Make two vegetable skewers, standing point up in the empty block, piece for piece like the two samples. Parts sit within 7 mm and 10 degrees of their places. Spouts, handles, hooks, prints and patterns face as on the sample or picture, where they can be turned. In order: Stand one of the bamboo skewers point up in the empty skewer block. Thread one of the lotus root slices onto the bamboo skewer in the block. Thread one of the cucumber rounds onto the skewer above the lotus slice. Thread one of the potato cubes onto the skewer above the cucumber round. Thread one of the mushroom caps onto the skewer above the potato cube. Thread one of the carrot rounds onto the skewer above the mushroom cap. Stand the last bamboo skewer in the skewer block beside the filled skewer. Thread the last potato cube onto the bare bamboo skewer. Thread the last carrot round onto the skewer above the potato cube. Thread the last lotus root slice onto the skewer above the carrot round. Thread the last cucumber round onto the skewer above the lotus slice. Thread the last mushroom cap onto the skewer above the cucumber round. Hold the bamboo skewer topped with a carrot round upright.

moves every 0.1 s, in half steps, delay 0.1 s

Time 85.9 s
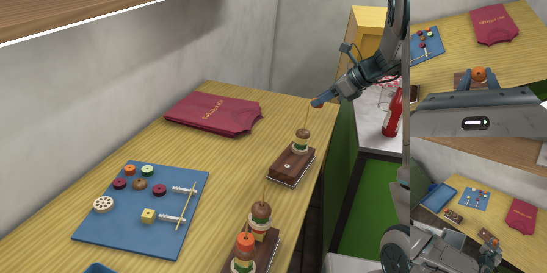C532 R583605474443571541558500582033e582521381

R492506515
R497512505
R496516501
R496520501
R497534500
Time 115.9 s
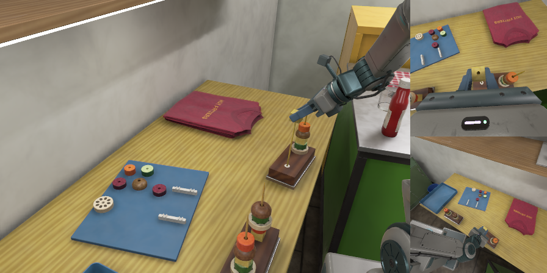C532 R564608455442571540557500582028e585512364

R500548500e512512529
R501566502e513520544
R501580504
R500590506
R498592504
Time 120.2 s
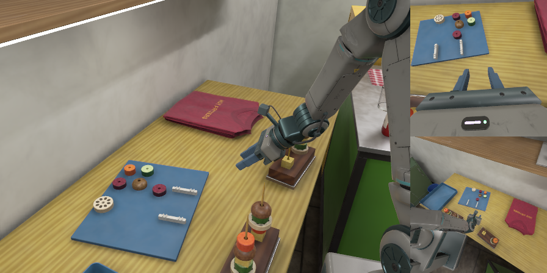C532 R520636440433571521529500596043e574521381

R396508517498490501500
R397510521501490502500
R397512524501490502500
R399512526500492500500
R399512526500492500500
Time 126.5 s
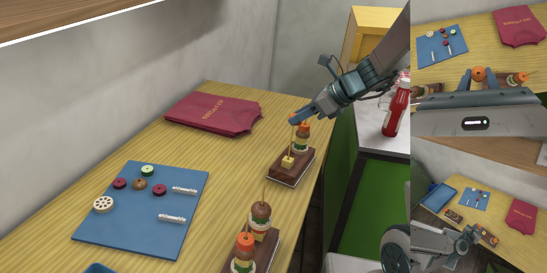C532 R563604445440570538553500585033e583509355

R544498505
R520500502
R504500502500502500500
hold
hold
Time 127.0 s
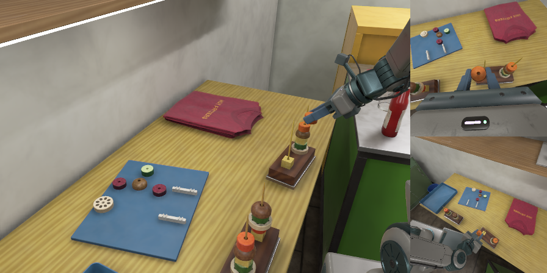C532 R571604446442570541557500582033e585509356

R500500500
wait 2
R495500510
R487502522
R477506538
R472508547
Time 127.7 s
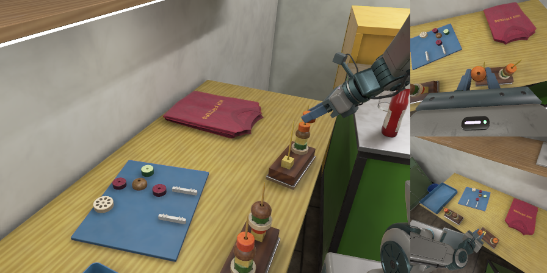C532 R569604449442570540557500582033e584510359

R475506542e499512530
R482504528
R493506514
R497510505
R497516503
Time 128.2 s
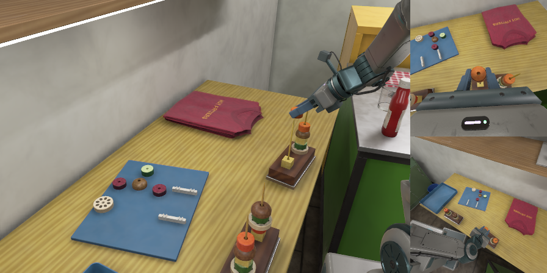C532 R565606457442570541557500582033e584512365

R496522501
R499534498
R502548496
R503568495
R500602494
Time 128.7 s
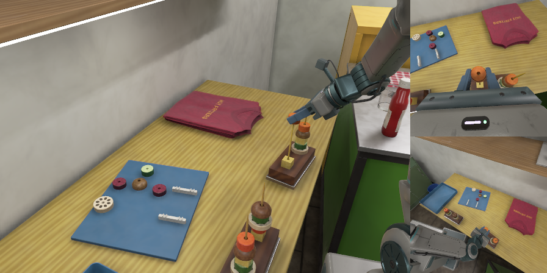C532 R564612457441568542557499582033e585514370

R497618497
R496618495
R498614494
R499608496
R499596498
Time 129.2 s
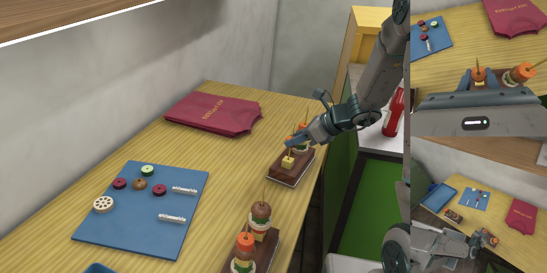C532 R564632457440568542557499582033e586522382

R499582498
R499564498
R499548498495500494500
hold
hold
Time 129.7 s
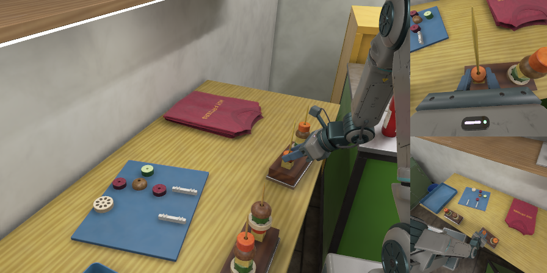C532 R564643457440568542557499582033e587528390

R500524497
R500510497
R500504497
R500504497496500495515
R500502497
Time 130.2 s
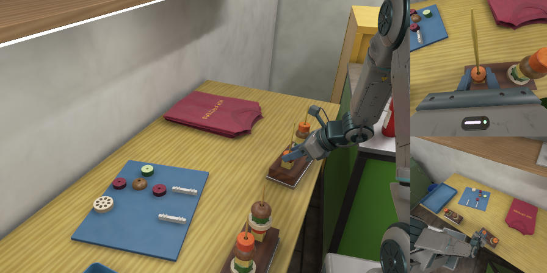C532 R564643457441570541557499582034e586527389

R500500500
hold
R500500500498500501504
hold
R502498499
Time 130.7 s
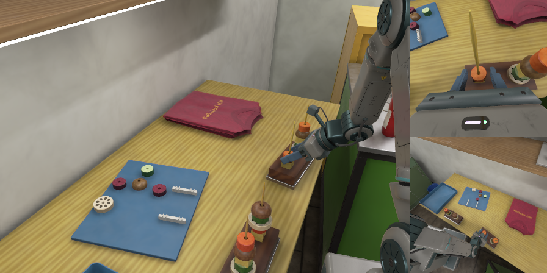C532 R564643456442570540557500582052e586527389

R509492495
R518484485
R527468464500496500500
R523458447500490500503
R481466435500478500500
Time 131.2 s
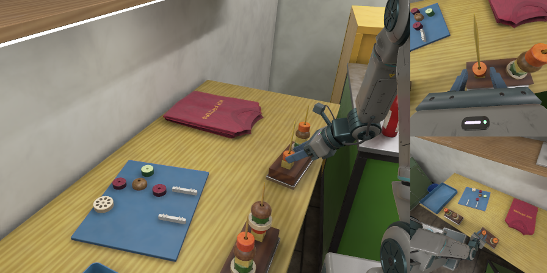C532 R568638451441570539555500583052e588522382

R436480431500468500503
R412488430500462500500
R407490430500462500500e481486477
R406492435500464500500
R404496439500464500504
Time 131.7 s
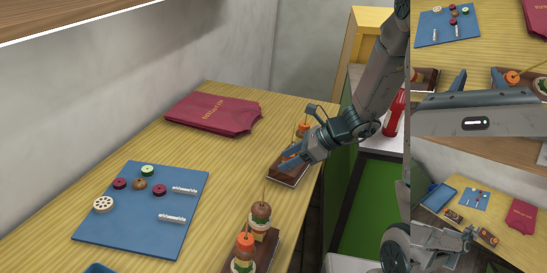C532 R552633434433570522531500595057e584517375

R400498446500464500500
R399500455500466500500
R397502464498470501500
R395506471498472501500
R392508481500472500500
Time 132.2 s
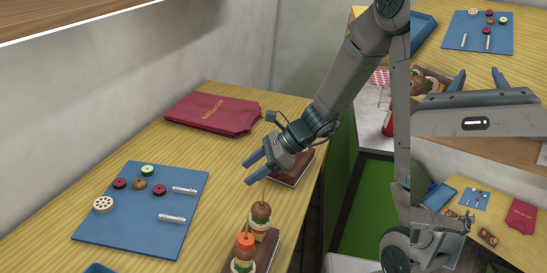C532 R522633420429571498497500600061e572518375

R392510489500474500500
R392512497500478500500
R393514501500480500500
R393516504500482500500
R395516505501482502500
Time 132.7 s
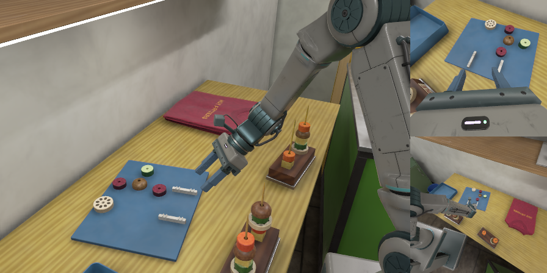C532 R492636418432571482474500597061e558527383

R395516505501480502500
R393516507500480500500
R393516507500482500500
R396516507501482502500
R396516507501482502500
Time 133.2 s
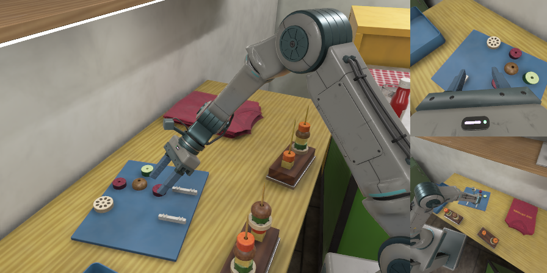C532 R465640420436571470458500591061e544538388

R396516507500482500500
R400514506500482500500
R410512505500484503500
R434510506500488503500
R460506505501494502500
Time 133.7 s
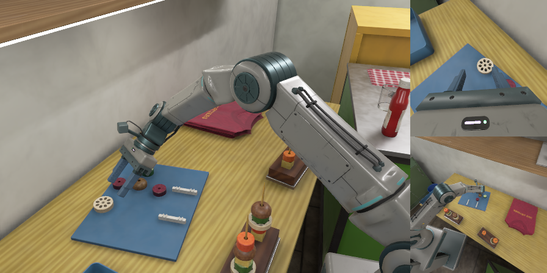C532 R436645421443571459442500582061e524562392

R481500503501498502500
hold
hold
hold
hold
hold
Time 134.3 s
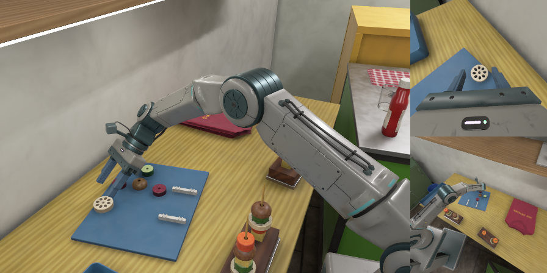C532 R433645422443571458441500580061e523564392

hold
R493510495
R487524490
R483542489
R484552490500500500497
R489546493500500500496
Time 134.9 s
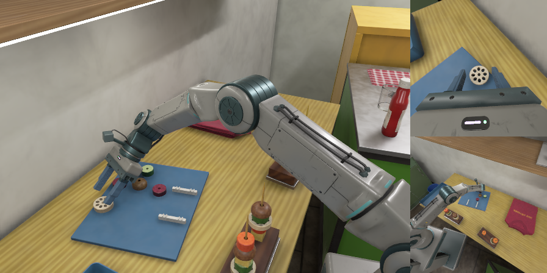C532 R430652420443571458440500580061e521568392

R496530498
R500514500500500500497
hold
R500500500500500500497
hold
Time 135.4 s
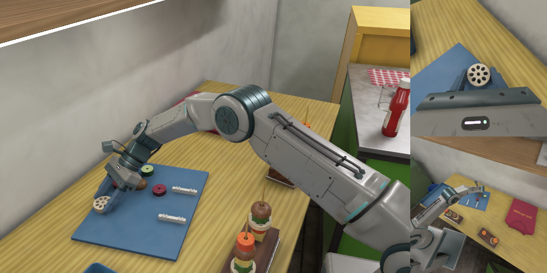C532 R429658419443571458440500580052e519573393

hold
R502500499500500500497
hold
hold
hold
R500486500500500500497
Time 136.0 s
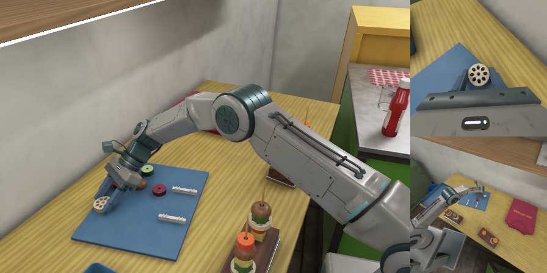C532 R429658419443571458440500580049e519573393

R504470502500500500496
R519450504500504500500
R541440508500512500500
R567444511500518500500
R590458513500522500497
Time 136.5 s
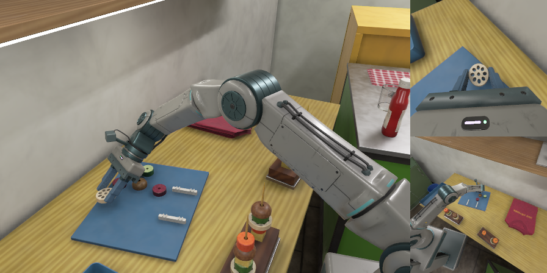C532 R435647421441571461445500584046e526557391

R599468515500524500496
R599468515499526498509
R599468515499526498497
R601468517502524499500
R599470518502524499500
